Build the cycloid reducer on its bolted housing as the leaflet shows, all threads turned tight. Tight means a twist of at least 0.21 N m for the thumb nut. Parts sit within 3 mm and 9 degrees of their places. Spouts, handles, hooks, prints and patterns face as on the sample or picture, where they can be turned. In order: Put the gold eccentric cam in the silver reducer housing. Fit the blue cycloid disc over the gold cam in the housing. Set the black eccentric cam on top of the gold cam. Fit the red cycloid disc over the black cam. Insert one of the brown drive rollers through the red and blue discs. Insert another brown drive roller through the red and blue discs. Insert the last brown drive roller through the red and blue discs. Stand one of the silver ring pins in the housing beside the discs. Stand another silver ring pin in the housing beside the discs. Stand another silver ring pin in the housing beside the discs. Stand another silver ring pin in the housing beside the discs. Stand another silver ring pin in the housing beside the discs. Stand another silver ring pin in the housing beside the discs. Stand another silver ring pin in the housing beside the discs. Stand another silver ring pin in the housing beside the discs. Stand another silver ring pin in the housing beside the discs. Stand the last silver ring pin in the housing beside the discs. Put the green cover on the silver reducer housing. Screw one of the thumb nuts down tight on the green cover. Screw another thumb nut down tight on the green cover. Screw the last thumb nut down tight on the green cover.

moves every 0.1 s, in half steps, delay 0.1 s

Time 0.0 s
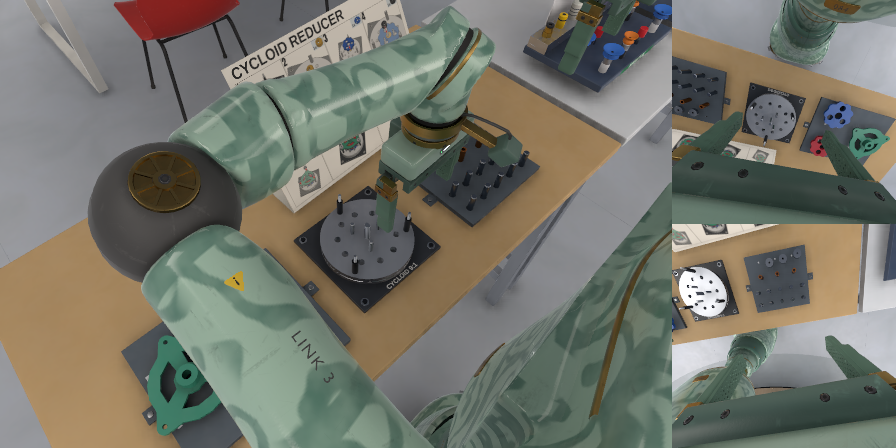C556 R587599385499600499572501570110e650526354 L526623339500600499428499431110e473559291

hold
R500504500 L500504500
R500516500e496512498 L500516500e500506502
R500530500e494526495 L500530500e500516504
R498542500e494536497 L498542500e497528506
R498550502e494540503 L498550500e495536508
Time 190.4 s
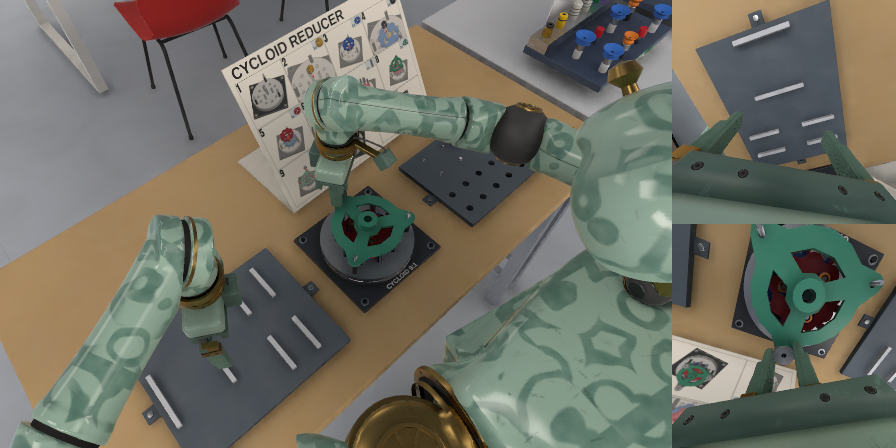C556 R500667375501600500480500402026e570629375 L456662312500600500482500598110e437611242

R500500498500546502494
R502500500500584502500
R502500498500602500500
R502500498500608500500
R502500498500608500500
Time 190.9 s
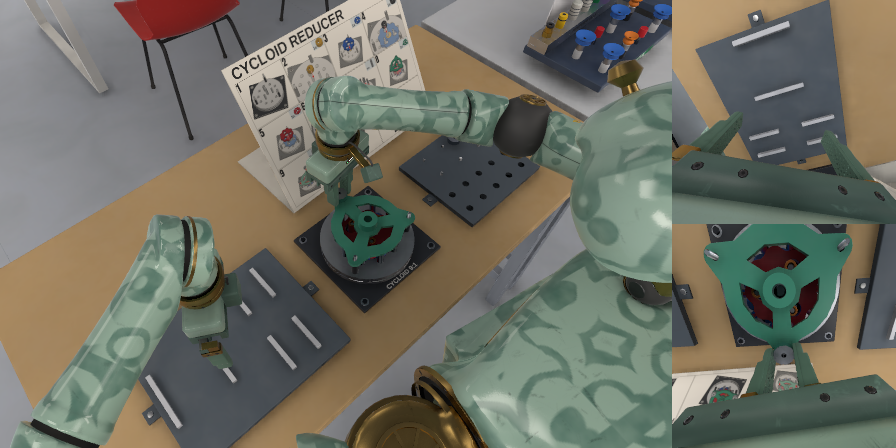C556 R500667376500600500429500430025e571626376 L456662312500600500482500598110e437611242

R500500498500608500500
R500500498500610500500
R500500498500610500500
R500498498500608500500
R500498498500608500500
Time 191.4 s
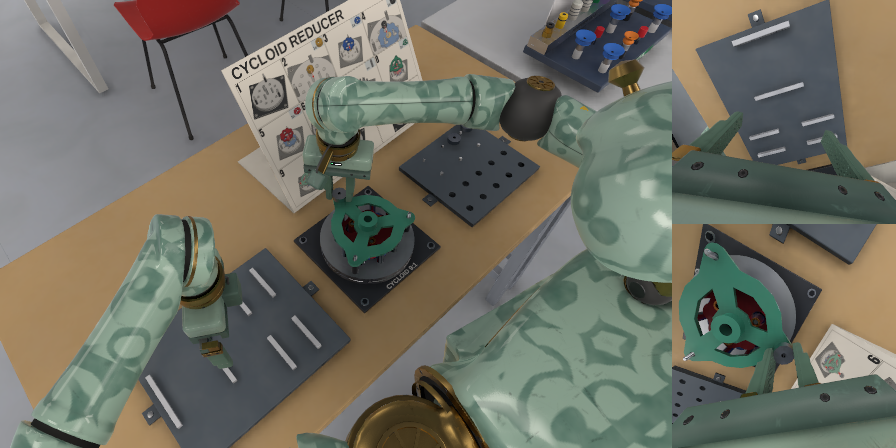C556 R500667376500600500404500526025e572619378 L456662312500600500482500598110e437611242

R500498498500610500500
R500498500500610500500
R500498500500608500500
R498498500500608500500
R498498500500610500500
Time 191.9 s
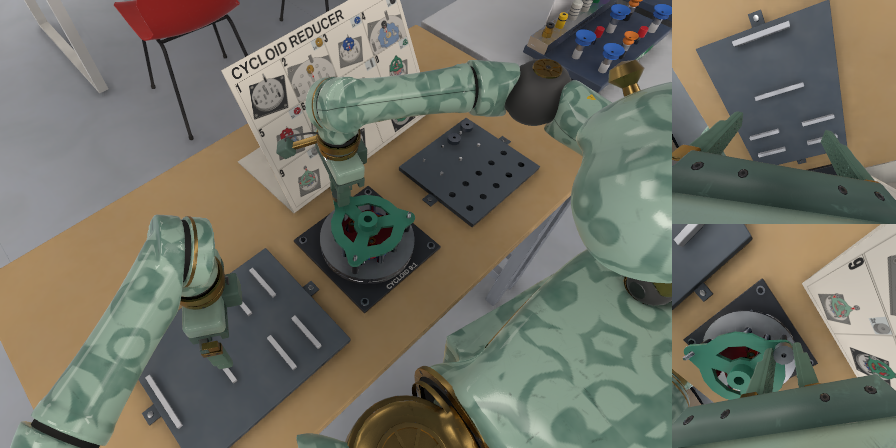C556 R500667375500600499474501597025e572612379 L456662312500600500482500598110e437611242

R498498500502610500500
R498498500502608500500
R498498500500608500500
R498498500500608500500
R498498502502610500500e495466490
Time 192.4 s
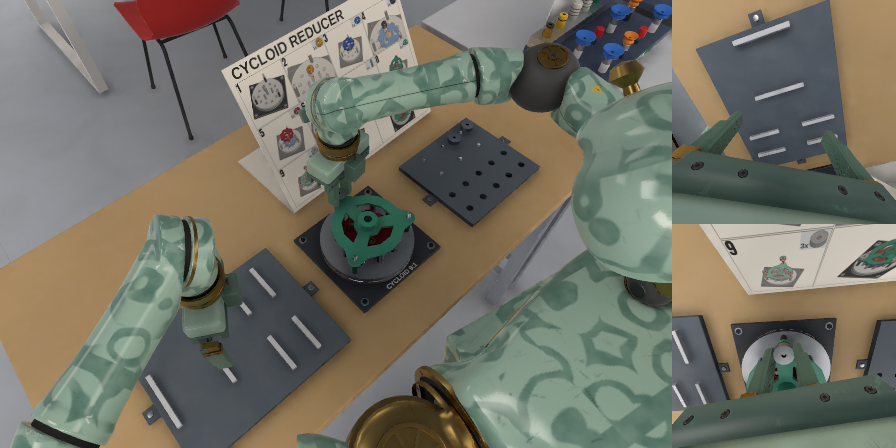C556 R500667375501600499571500571025e572604378 L456662312500600500482500598110e437611242

R500498502502610500500
R500498502502608500500
R500498502502608500500
R500498502502610500500
R500498502502606500500e490466481
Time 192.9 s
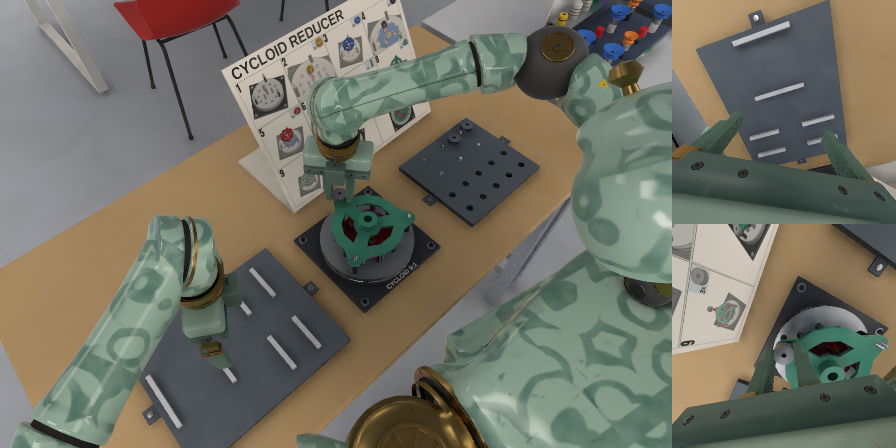C556 R500667375500600499597500474025e570596375 L456662312500600500482500598110e437611242

R500498502502592500500
R500498502502574500510
R500498502502548500500
R500498500502524500500
hold
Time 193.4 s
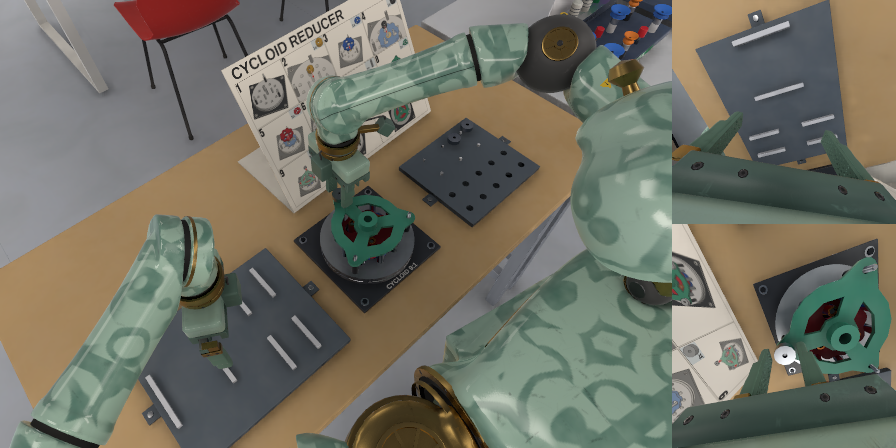C556 R500667376500600500558500418035e569590371 L456662312500600500482500598110e437610242

hold
hold
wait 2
R502498500500470500500
R502498500500436500500
R500500500500412500500
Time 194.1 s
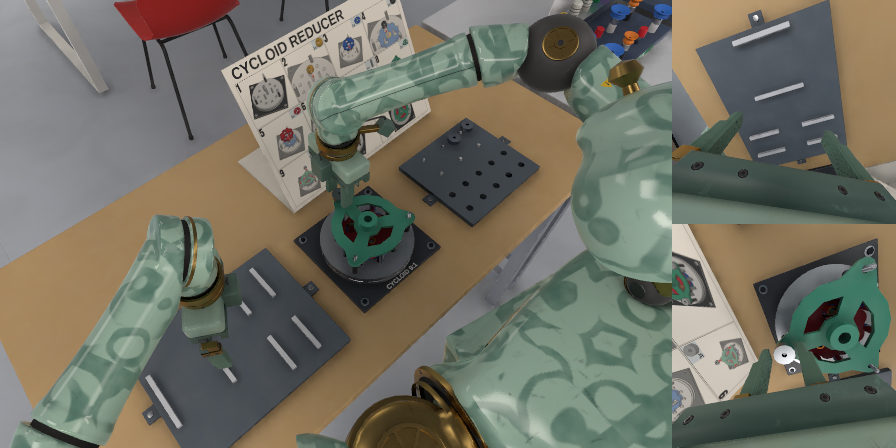C556 R500667375500600500564500423035e569590372 L456662312500600500482500598110e437610242

R500500498500398498500
R500500500500392498500
R500500500500392500500e509526513
R502500500500392500500
R502498498500392500500
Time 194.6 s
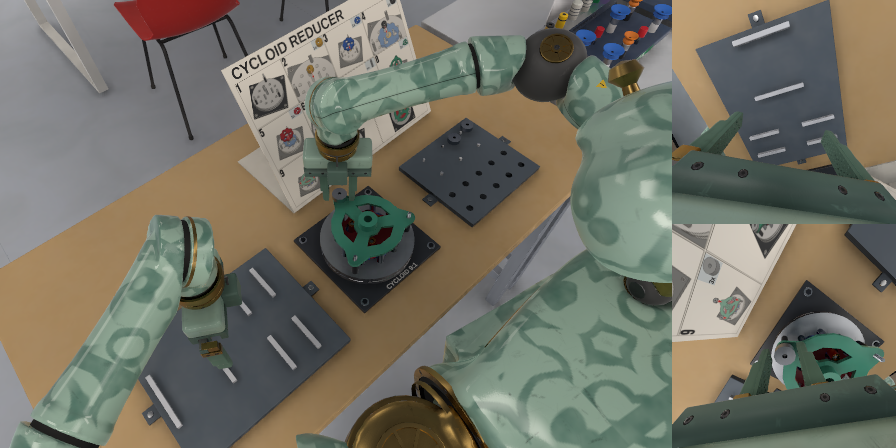C556 R500667375500600500600500507035e571598376 L456662312500600500482500598110e437610242

R500500498498392500500
R500500500500390498500
R500500500500390500500
R500500498500392500500
R502500498500392500500
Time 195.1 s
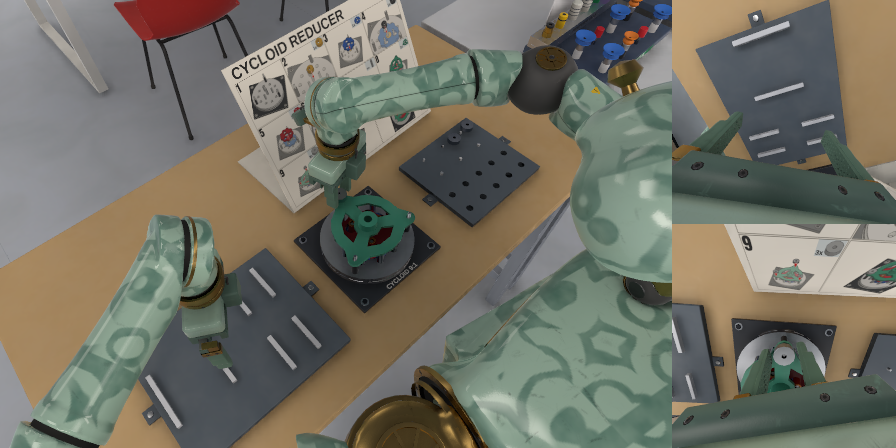C556 R500667375500600499543500590035e572607378 L456662312500600500482500598110e437611242

R502500500500392500500
R500500500500392500500
R500498498500392500500
R500498498502390500500
R502500498500390500500
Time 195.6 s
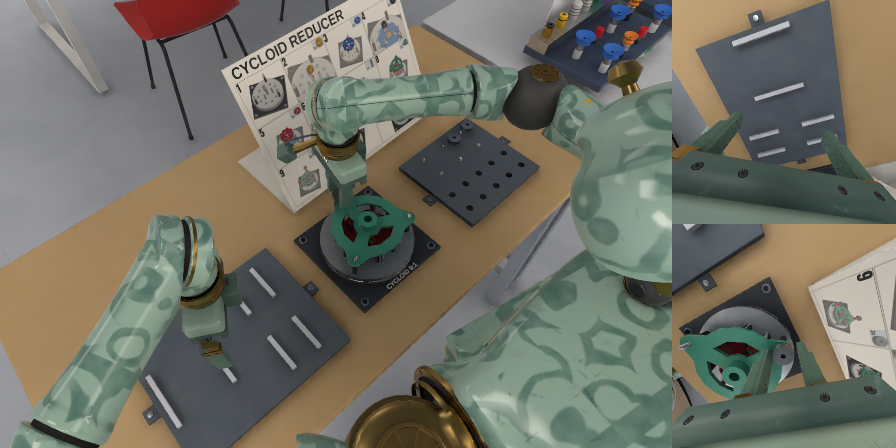C556 R500667375500600499444501583035e572615379 L456662312500600500482500598110e437611242

R502500498500392500500
R500500500500392500500
R500500500500390500500
R500500498500392500500
R500498498502392500500
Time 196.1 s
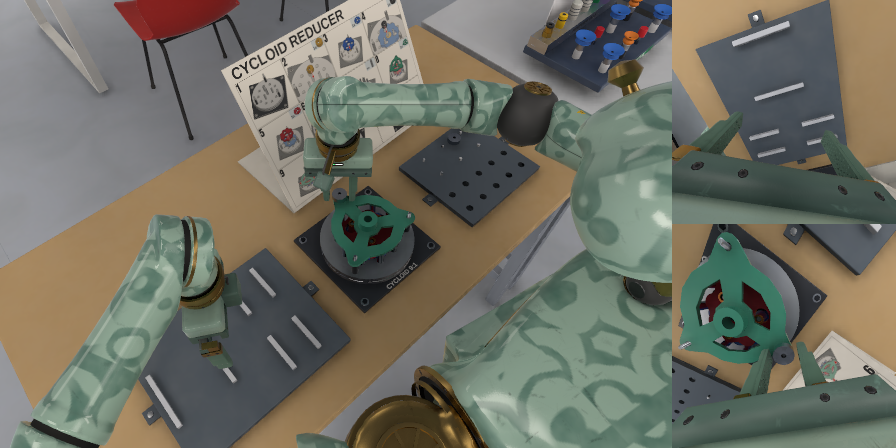C556 R500667375500600499400500492035e572622378 L456662312500600500482500598110e437611242

R500498498500390500500
R502500500500390500500
R502500500500394500486
R500500498500408500500
R500500500500430500500
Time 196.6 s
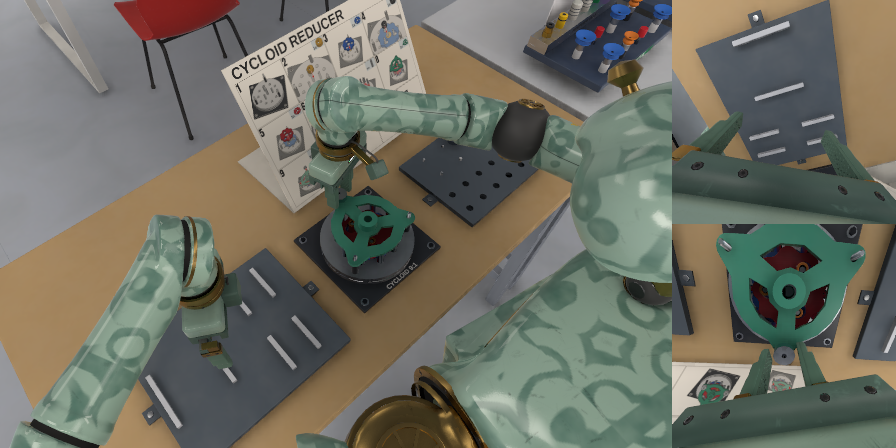C556 R500667375500600500456500410027e571628375 L456662312500600500482500598110e437611242

R500500500500486500500
R500500500500542500493
R500500500500580500500
R500500500502602500500
R500500500502608500500
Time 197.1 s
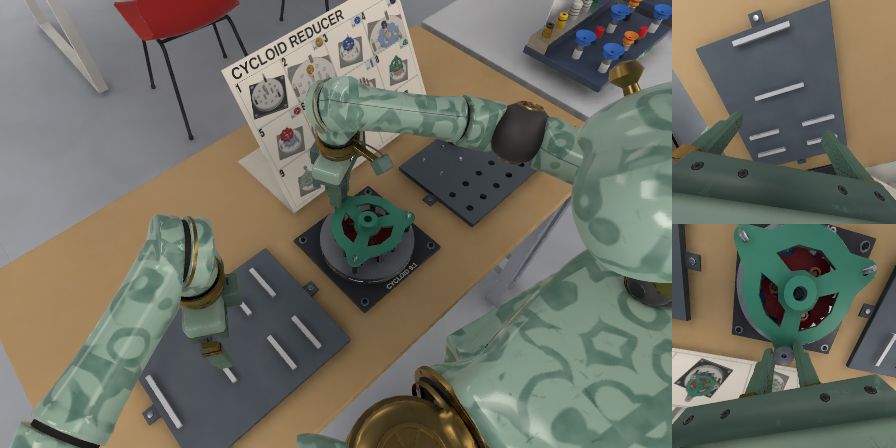C556 R500667375500600500453500412027e571628376 L456662312500600500482500598110e437611242

R500500500500608500500
R500500500500610500500
R500500500502610500500
R500500500502608500500
R500500500500608500500
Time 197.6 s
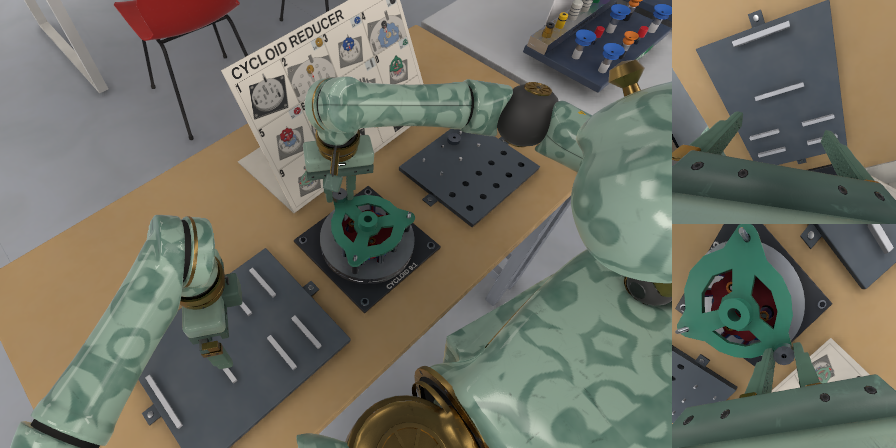C556 R500667375500600500400500497027e572621378 L456662312500600500482500598110e437611242

R500500500500610500500
R500500500500610500500
R500500500500608500500
R500500500502608500500
R500500500502610500500
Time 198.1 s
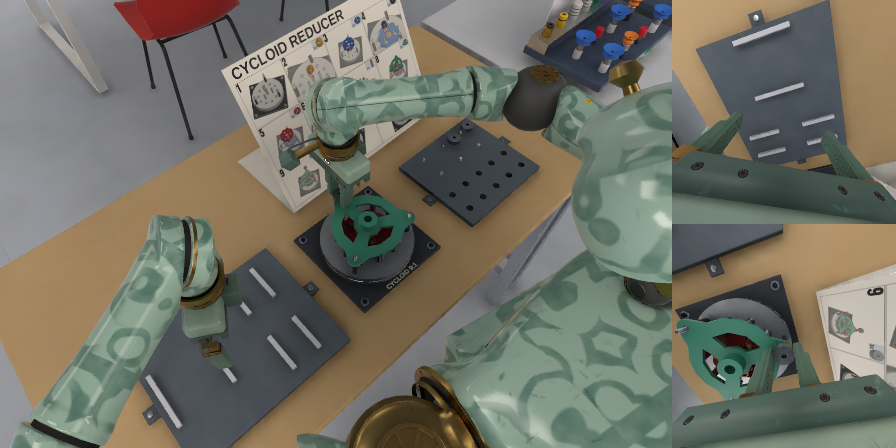C556 R500667375500600499447501585027e572614379 L456662312500600500482500598110e437611242

R500500500500610500500
R500500500500608500500
R500500500502608500500
R500500500502608500500
R500500500502608500500e497464492
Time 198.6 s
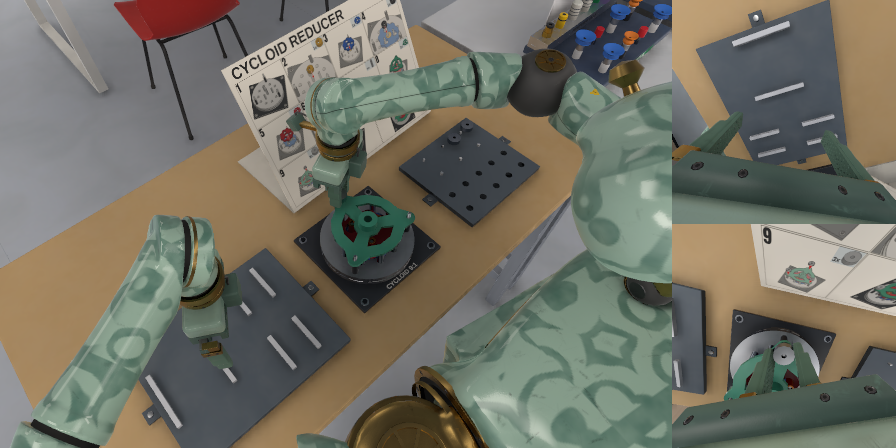C556 R500667375500600499547500588027e572606378 L456662312500600500482500598110e437611242

R500498500500610500500
R500498500500610500500
R500498500502608500500
R500498500502608500500
R500498500502608500500
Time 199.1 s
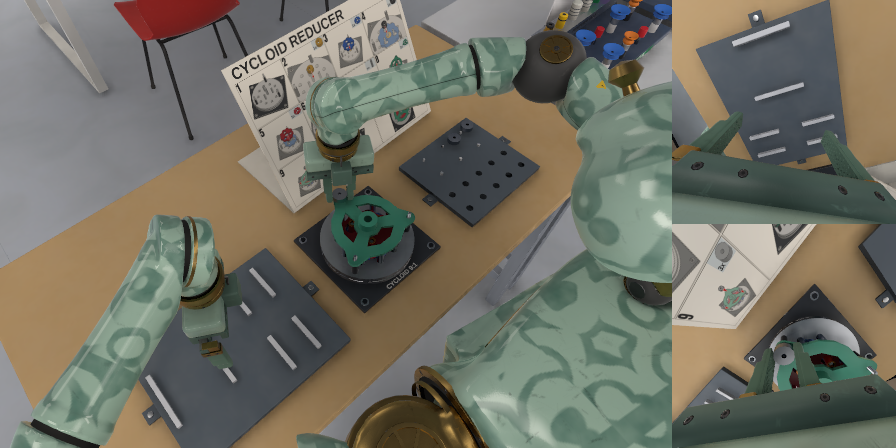C556 R500668375500600499600500503027e571598376 L456662312500600500482500598110e437611242

R500498500502606500500
R500498500500590500500e493472483
R500498500500570500510
R500498500502546500508
R500498500502524500500
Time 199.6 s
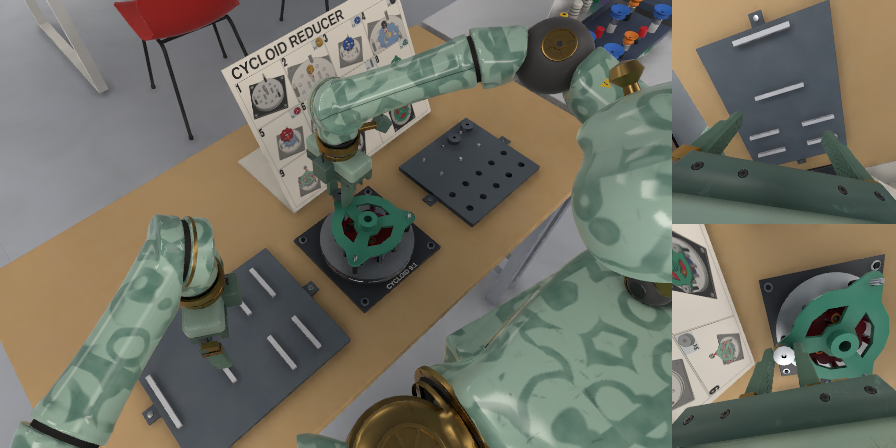C556 R500668375500600499565499424029e569591372 L456662312500600500482500598110e437610242

hold
hold
hold
hold
R500500500500476500500
R500500500500450500500
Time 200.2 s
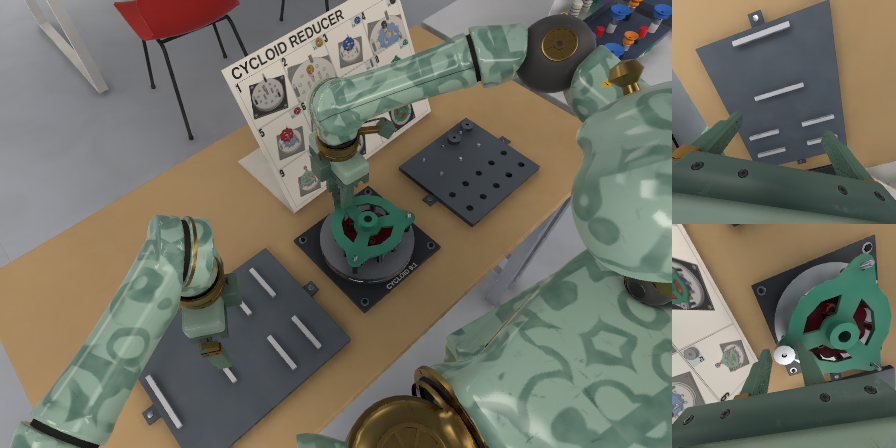C556 R500668375500600500556500417035e568590371 L456662312500600500482500598110e437610242

R500498500500424500500
R502500498498402500500
R502500498500392500500
R502500500500390500500
R500500500500392500500e501522508
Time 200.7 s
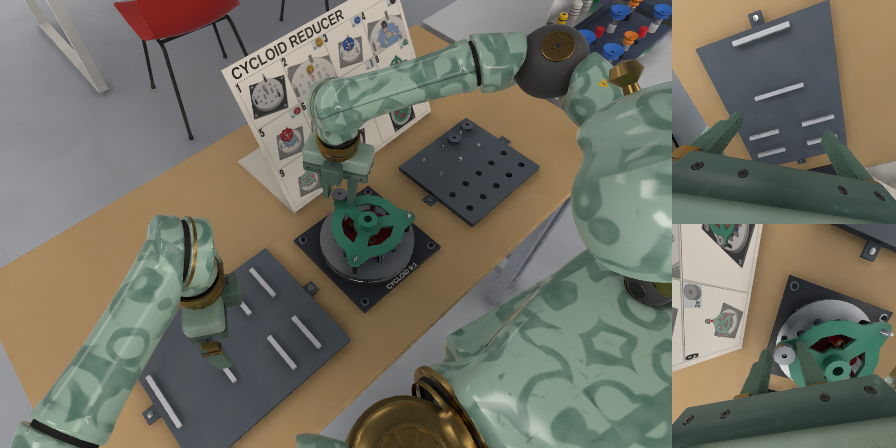C556 R500668375500600500598500480035e571596375 L456662312500600500482500598110e437610242

R500500500500392500500
R500498498500390500500
R502500498500392500500
R502500500500392498500
R500500500500392498500
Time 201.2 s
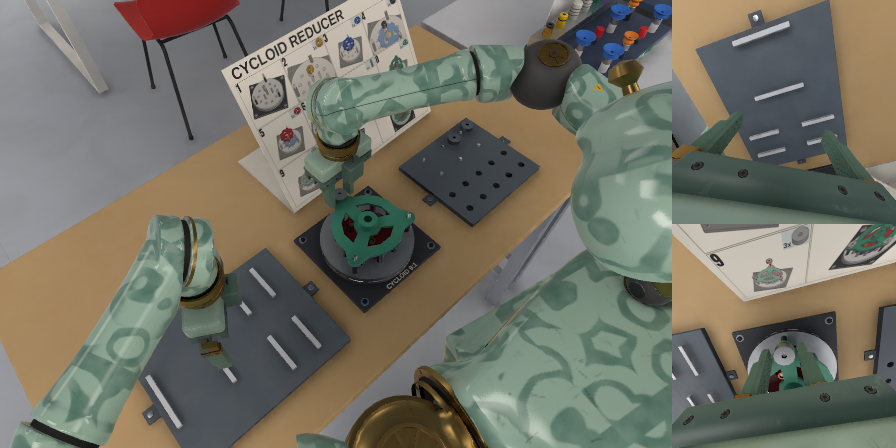C556 R500668375500600500567500575035e572604378 L456662312500600500482500598110e437610242

R500500498500392500500
R500500498500390500500
R502498500500390500500
R500500500500392500500
R500500498500392500500
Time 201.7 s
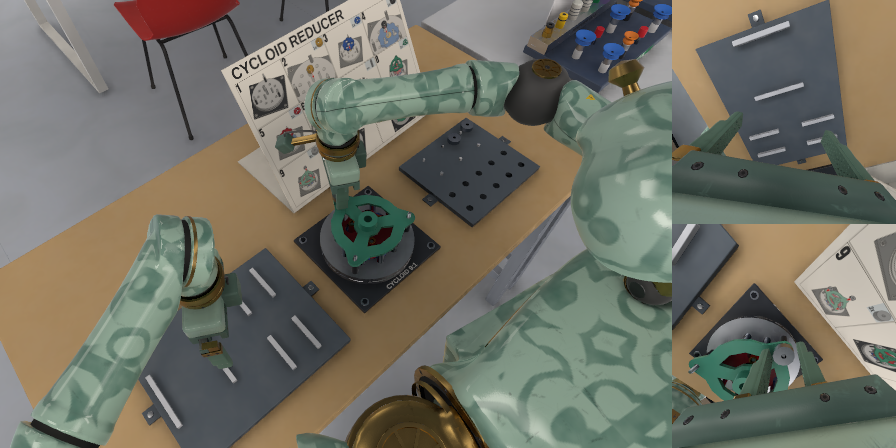C556 R500667375500600500468500595035e572612379 L456662312500600500482500598110e437610242

R500500498500392500500
R502500500500392500500
R502500498500390500500
R500500498500390500500
R500498498500392500500
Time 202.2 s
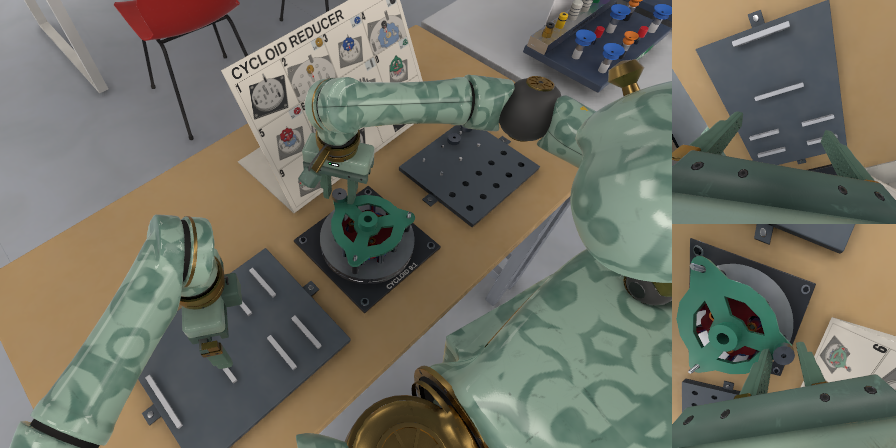C556 R500668375500600499402500520035e572620378 L456662312500600500482500598110e437610242

R500498500500392500500
R500500498500392500500
R500500498500392500500
R502500500500394500487
R502500500500414500500
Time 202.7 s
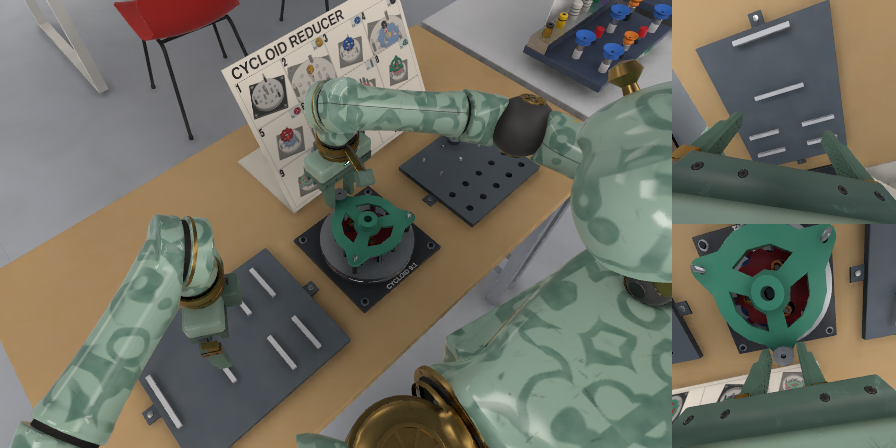C556 R500667375500600500433500426035e571626376 L456662312500600500482500598110e437610242

R500498500500442500500
R500498500500492500500
R500498500500540500500
R500498500502576500495
R500498500502600502500
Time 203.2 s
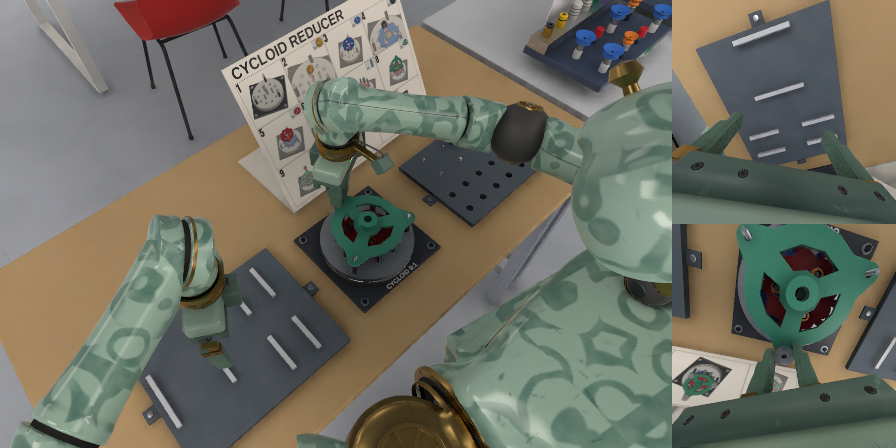C556 R500668375501600499458500409025e570628375 L456662312500600500482500598110e437610242

R500498500502608500500
R500498500500608500500
R500498500500610500500
R500498500502610500500
R500498500502608500500
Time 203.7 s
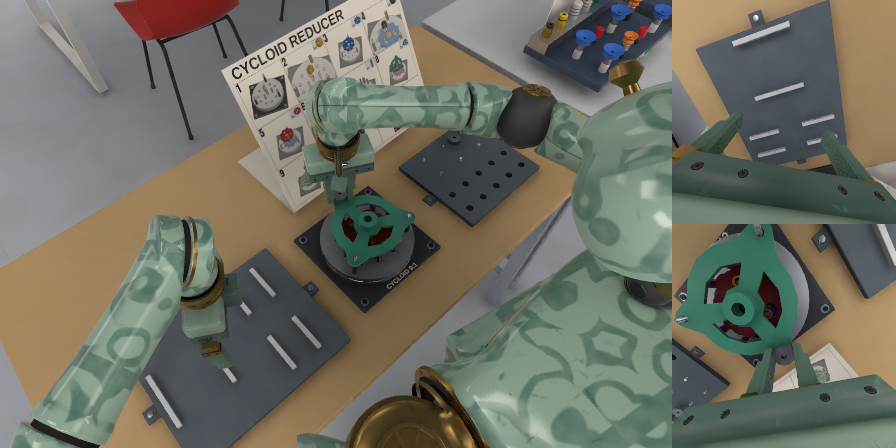C556 R500668375500600499401500487025e572621378 L456662312500600500482500598110e437610242

R500498500500608500500
R500498500500610500500
R500498500500610500500
R500498500502608500500
R500498500502608500500
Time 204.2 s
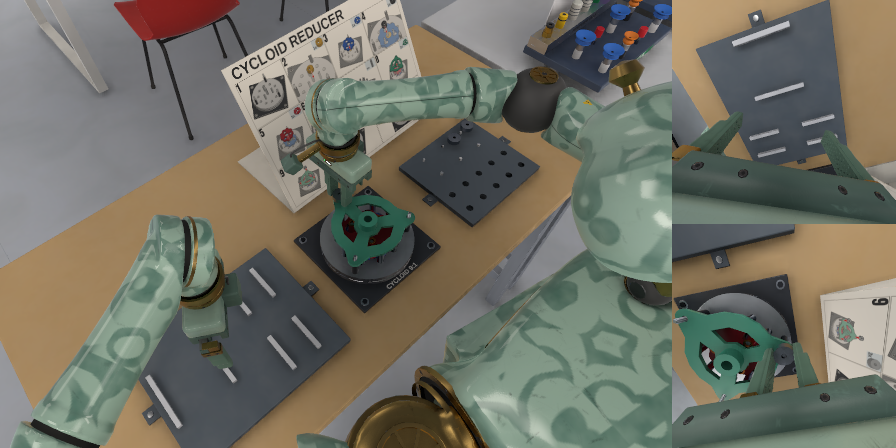C556 R500668375500600499439501579025e572614379 L456662312500600500482500598110e437610242

R500498500500610500500
R500498500502610500500
R500498500502608500500
R500496500502608500500
R500496500502610500500
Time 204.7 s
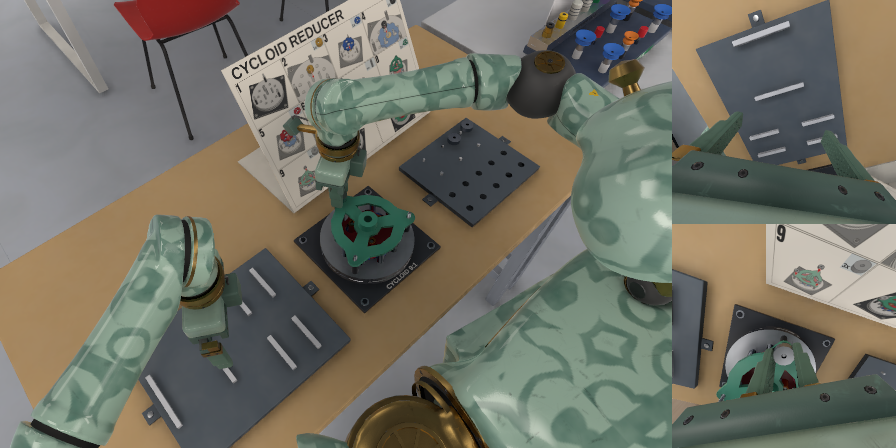C556 R500668375501600499538500593025e572607378 L456662312500600500482500598110e437610242

R500496500502610502500
R500496500502608502500
R500496500500608500500e493464487
R500496500500610500500
R500496500502608500500
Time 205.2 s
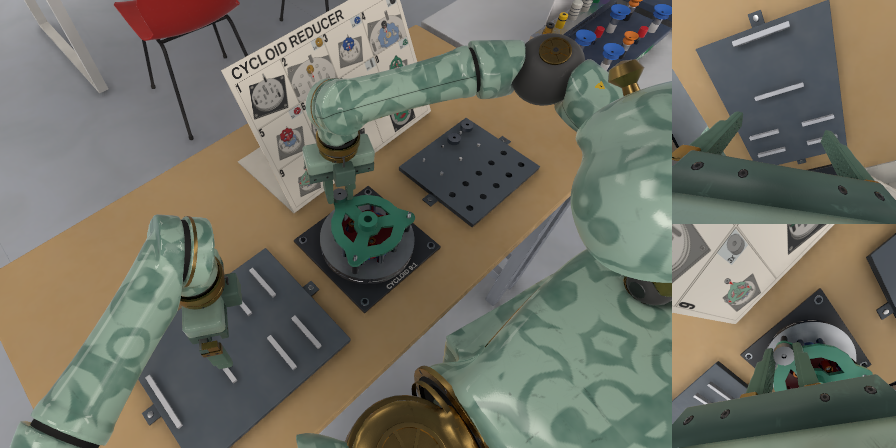C556 R500668375500600499599500514026e571599376 L456662312500600500482500598110e437610242

R500496500500588500500
R500496498500564500500
R498498498500540500492
R498498500500522500504
hold
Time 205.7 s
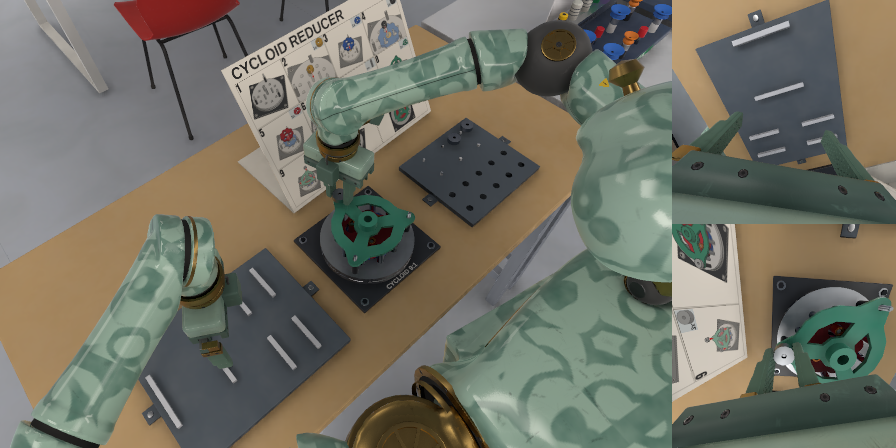C556 R500668375501600499584499445026e569594373 L456662312500600500482500598110e437610242

hold
hold
R500498500
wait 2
R500498500502532500500
R500498500502558500500
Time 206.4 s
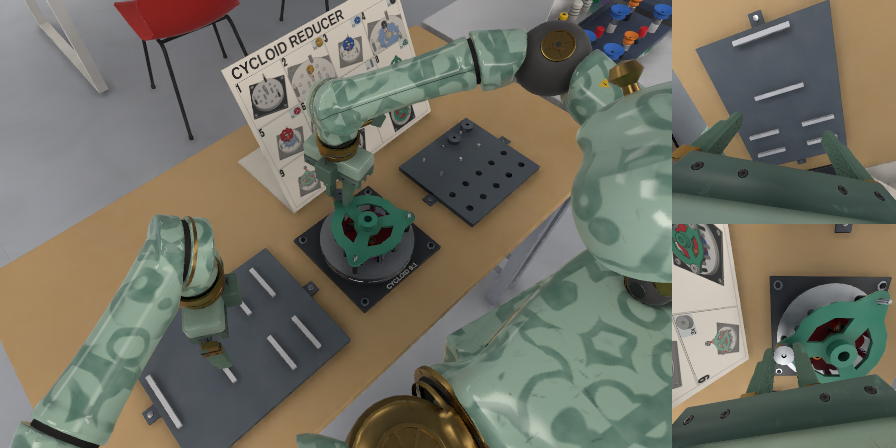C556 R500668375501600500580499440026e569593373 L456662312500600500482500598110e437610242

R500498500500544502500
hold
hold
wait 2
R500498500500500500510
R500498500500500500509
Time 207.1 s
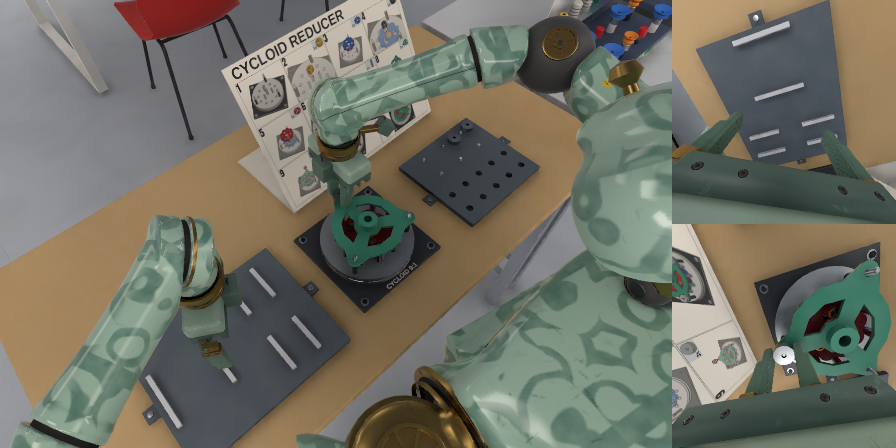C556 R500668375500600499562500421027e569591372 L456662312500600500482500598110e437610242

hold
hold
R502490500
R502476500
R515470509500484500506
